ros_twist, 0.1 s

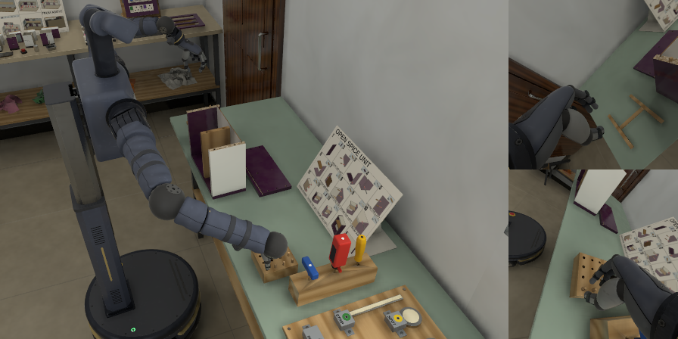R 371 -588 946, 0 0 -100, 42 91 0, 8, tips 15 30 124, 15 63 125, 6 44 75, -10 40 66, -21 39 59. L 439 360 1161, 0 0 -100, -97 26 0, 36, tips 15 -21 124, 23 -72 125, 6 -72 125, -10 -40 66, -22 -39 60. Base. Camera -46 -1446 2086, 31 72 -63, 92 -39 1

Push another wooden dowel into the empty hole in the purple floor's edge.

right_twist: {linear: {x: 0.002, y: 0.006, z: -0.065}, angular: {x: 0.04, y: -0.02, z: 0.04}}
right_gripper: {position: 0.008}
right_thumb: {thumb_x: 0.000, thumb_y: 0.000, thumb_z: 0.000}
right_index: {index_x: 0.000, index_y: 0.000, index_z: 0.000}
right_middle: {middle_x: 0.000, middle_y: 0.000, middle_z: 0.000}
right_ring: {ring_x: 0.000, ring_y: 0.000, ring_z: 0.000}
right_little: {little_x: 0.000, little_y: 0.000, little_z: 0.000}
left_twist: {linear: {x: 0.000, y: 0.000, z: 0.000}, angular: {x: 0.00, y: 0.00, z: 0.00}}
left_gripper: {position: 0.036}
left_thumb: {thumb_x: 0.000, thumb_y: 0.000, thumb_z: 0.000}
left_index: {index_x: 0.000, index_y: 0.000, index_z: 0.000}
left_middle: {middle_x: 0.000, middle_y: 0.000, middle_z: 0.000}
left_ring: {ring_x: 0.000, ring_y: 0.000, ring_z: 0.000}
left_little: {little_x: 0.000, little_y: 0.000, little_z: 0.000}
cmd_vel: {linear: {x: 0.000, y: 0.000}, angular: {z: 0.00}}
